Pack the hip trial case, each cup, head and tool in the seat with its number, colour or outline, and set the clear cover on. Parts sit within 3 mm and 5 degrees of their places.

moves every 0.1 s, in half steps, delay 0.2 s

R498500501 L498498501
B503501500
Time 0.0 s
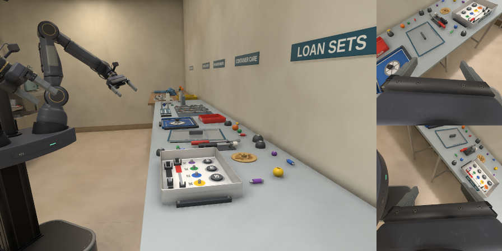C513 R377518442552567553585470456110e276447425 L414526571570562465444517419110e318444560

B510502500
B520504500
R504500499 L504502499 B531506500
B540508500
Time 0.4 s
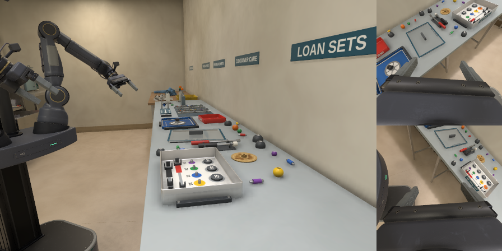C513 R380518441552567553585469456110e280447424 L418526570570562465444517419110e322444559

B547510500
B554511500
B559512500
B563513501
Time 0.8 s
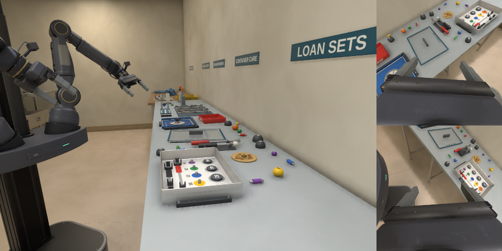C513 R401518437552567553585470456110e300447420 L438526566570562465444517419110e343444555

B566513501
B564512500
B565513500
B560512500
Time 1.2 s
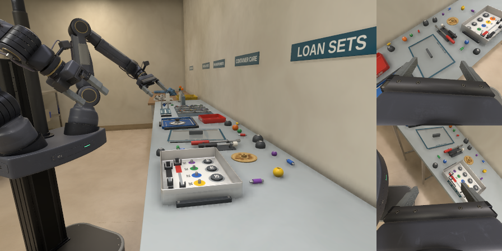C513 R430518431551567553585470456110e329447413 L467526560570562465444517419110e371444549

B556511500
B552511500
B543509500
B535507500
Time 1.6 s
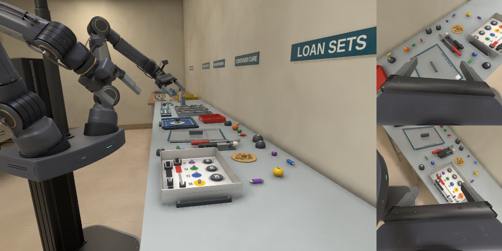C513 R455518425551567553585470456110e354447408 L493527554570563465444517419110e396444543

B527505500
B516503500
B506502500
hold
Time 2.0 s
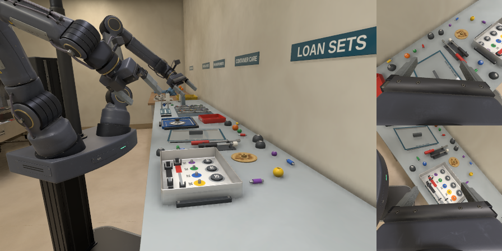C513 R468518423551567553585470456110e366447405 L505527552570563465444517419110e408444541

hold
hold
hold
R498512518501502502460
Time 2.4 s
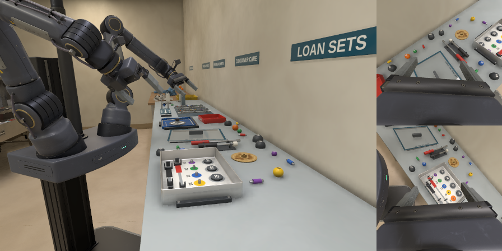C513 R467518423551567553585470456110e367447405 L504526552570562465444517419110e408444541

R496526540500506506460 L496498501
R497540559499508509460
R499548569500508511500
R500552575501510513460
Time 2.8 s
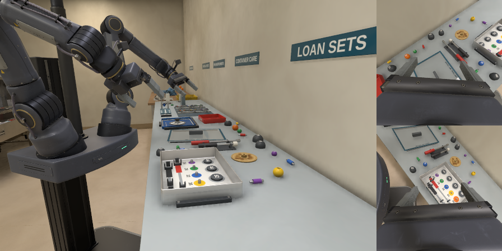C513 R467524431550570551584473453108e368447405 L504526552570562465444517419110e408444541

R499554580501510513471
R498556582501510513500
R497558581500512511500
R498558582501512513500
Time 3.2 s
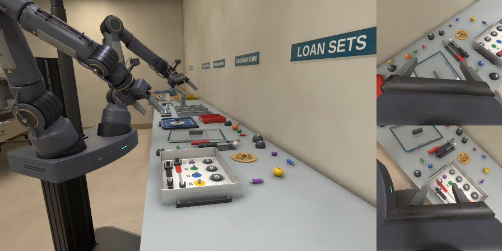C513 R467536448547574548583482447064e378447405 L504526552570562465444517419110e408444541

R496558583501510513500
R497556581501510513500
R497556581501512513500
R499556580501512513500
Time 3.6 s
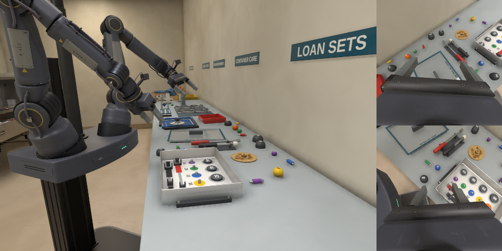C513 R467551468543579544579491439064e394447413 L504526552570562465444517419110e408444541

R498560578499510513500
R496566572501510513500
R496568562502510510500
R496568545500506506500
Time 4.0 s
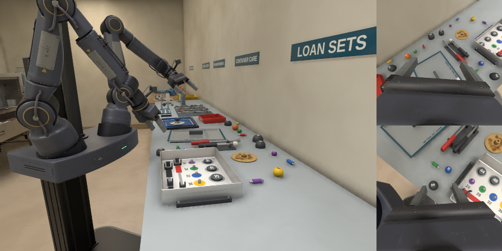C513 R467563484539583540575498434064e411451429 L504526552570562465444517419110e408444541

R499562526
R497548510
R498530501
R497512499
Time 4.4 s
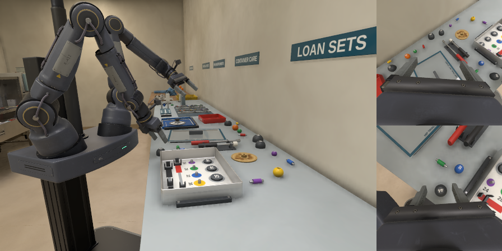C513 R467577491537584539573500431064e426460433 L505526552570562465444517419110e408444541

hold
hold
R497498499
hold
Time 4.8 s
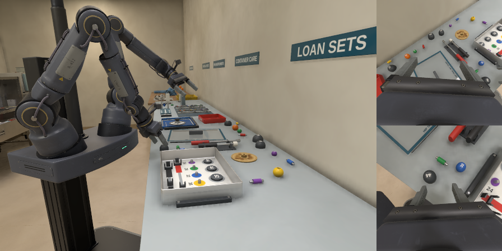C513 R467578491538584540573500432064e428461432 L505526552570562465444517419110e408444541

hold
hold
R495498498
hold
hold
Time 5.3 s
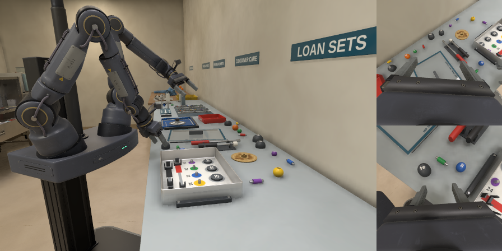C513 R467578491537584540573500432064e428461432 L505526552570562465444517419110e408444541

hold
R500486511500498500500
R503476525502492499500
R504480533502480499500
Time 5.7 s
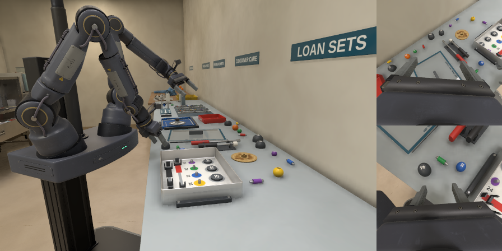C513 R467576492537584540574500433064e426460433 L505526552570562465444517419110e408444541

R502486533502470499500
R503490542504464499500
R503492546504462499500
R504492543504462499500
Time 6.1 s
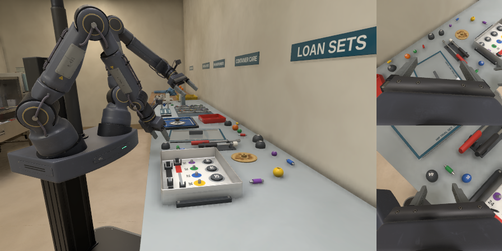C513 R468574500528583548586500449064e427461434 L504526552570562465444517419110e408444541

R503494542506464498500
R503502540504472499500
R502510533502480499500
R500520522501488497500
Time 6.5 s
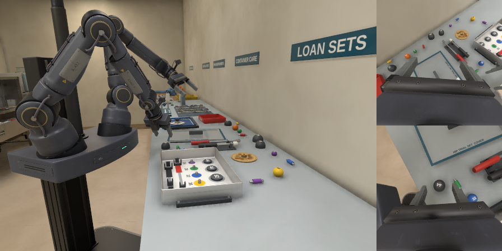C513 R470574509516581556596501472064e433466434 L505526552570562465444517419110e408444541

R498526507
R497518499
hold
hold
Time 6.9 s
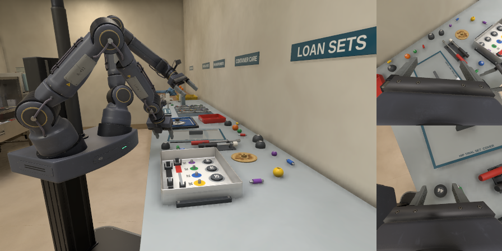C513 R470578512513581557597500477064e437470435 L505526552570562465444517419110e408444541

hold
R500512500
R500528500
R500536500
R500538500
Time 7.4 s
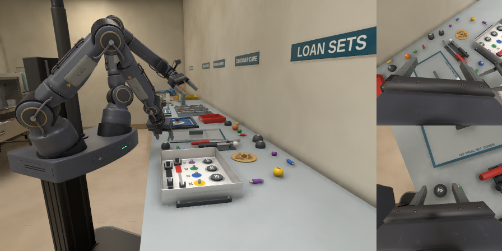C513 R470580512514581557597500477064e439473435 L504526552570562465444517419110e408444541

R497532499 L497498499
R497520499
R497510499
hold
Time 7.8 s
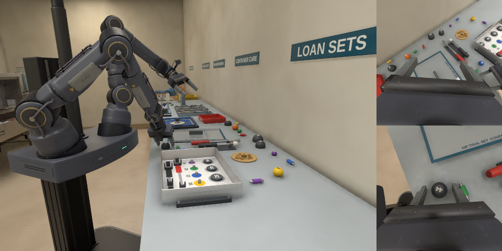C513 R470588512513581557597500477064e444479435 L505526552570562465444517419110e408444541

hold
hold
R497498499501502502460
R497498499501502502460
R499498498500500500460
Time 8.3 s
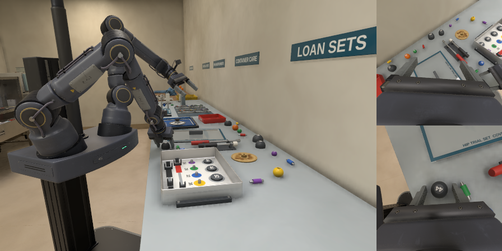C513 R470589512513581557597500477064e444479435 L505526552570562465444517419110e408444541

R497498499499500498460
R497498499499500498460
R497500499500500500490
R497486499500500500490
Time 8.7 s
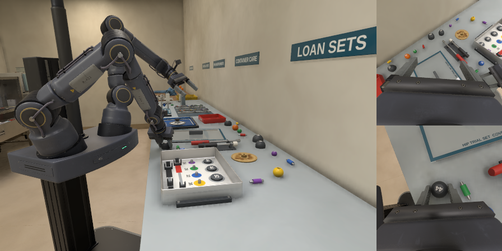C513 R470589512514581557597500476043e444479435 L505526552570562465444517419110e408444541

R497460499500500500490
R504434494
R516418481e454446482
R534420461500508500500e457452472
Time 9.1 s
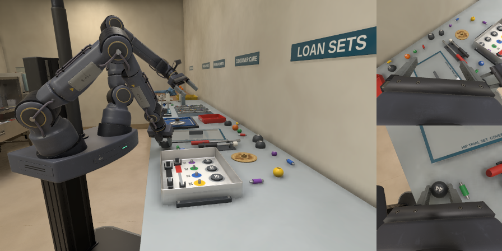C513 R470583512514581557597500476043e439472435 L505526552570562465444517419110e408444541

R554442440500522500500e464464473
R569466430502530499500e478480476
R576484421500532500500e491494478
R578494415500530500500e501502476
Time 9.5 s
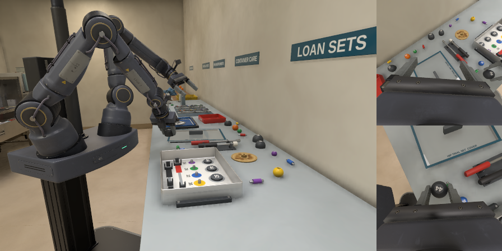C513 R480569502520581555594500466043e431464429 L505527552570562465444517419110e408444541

R578498415499530498500e506508478
R577500418499530498500e509510484
R577500416500530500500
R574508419500530500500
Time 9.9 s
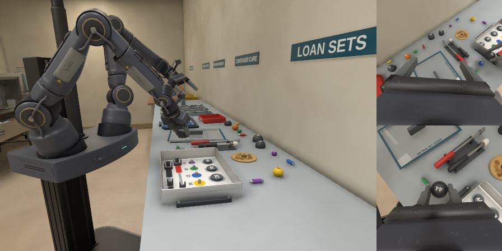C513 R498568484532581549584500445043e432466425 L505526552570562465444517419110e408444541

R570522421499532498500
R557540437499524498500
R536556460500512500500
R519558477
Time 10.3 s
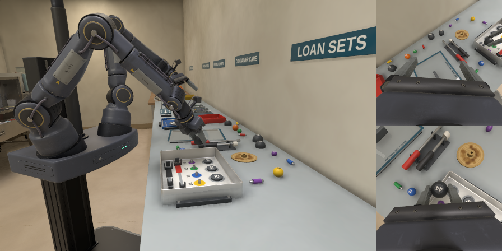C513 R514571467542581541569500428043e437471423 L505526552570562465444517419110e408444541

R505542491
R497526497
R496510501
hold
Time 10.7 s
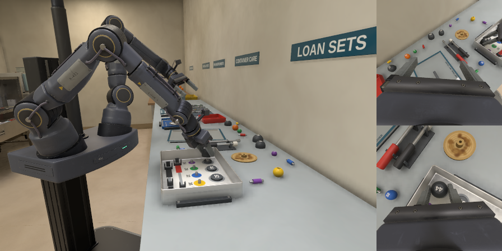C513 R518583463543581539567501426043e442479420 L505526552570562465444517419110e408444541

hold
hold
R499504498
R501510497
R501514497
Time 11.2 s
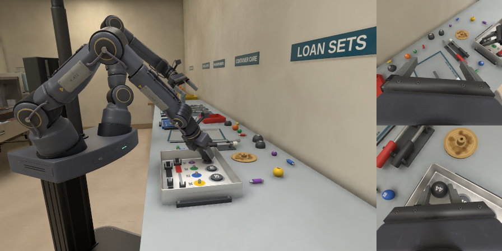C513 R518584463543581539567500426043e443479420 L505526552570562465444517419110e408444541

R501512497
R499512498
R497514499
hold
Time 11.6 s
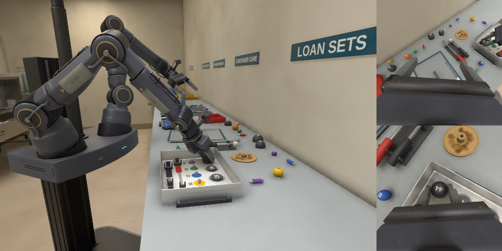C513 R519587462543581539567500426043e444482419 L505526552570562465444517419110e408444541

hold
hold
R497504499500500500510 L497498499500500500466
R497504499500500500508
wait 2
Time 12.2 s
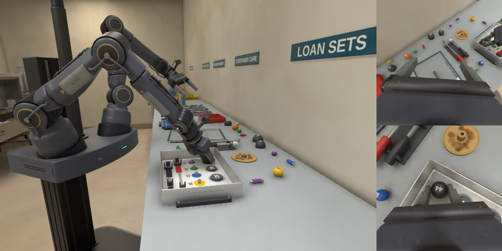C513 R519588462543581540567500426043e445483418 L504526552570562465444517419110e408444541

hold
hold
hold
hold
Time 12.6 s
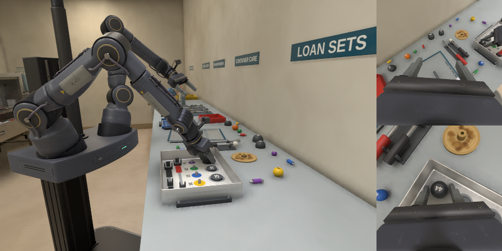C513 R519588462543581539567500426050e445483418 L505526552570562465444517419076e408444541

R498486501 L509504496500498500500
R498462501 L531512490499494503500
R496434495 L552522484498490505500
R490414485 L567530480498486507500
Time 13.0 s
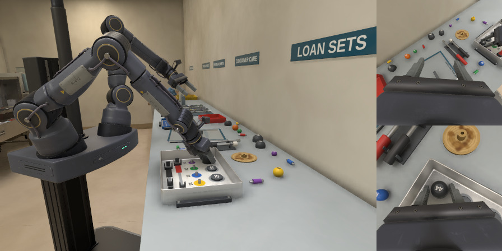C513 R519585462543581540567500426051e443480419 L508528551570563466446516418076e411444543

R483410468500506500500 L580536475498484507500
R475424447500516500500 L586538473498484507500
R469442426499526498500 L590538473499484509500
R462460408499532498500 L592538472497482510500
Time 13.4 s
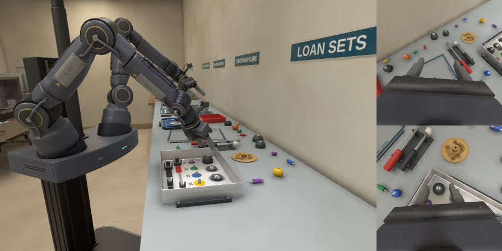C513 R517569457545581538564500424051e433467420 L523535547569566472453512413076e425447551

R457478403500532500500 L588538472497482508500
R455486397500534500500 L590540473498482507500
R454488394500534500500 L592540472498482507500
R452488394500532500500 L592538470498482507500
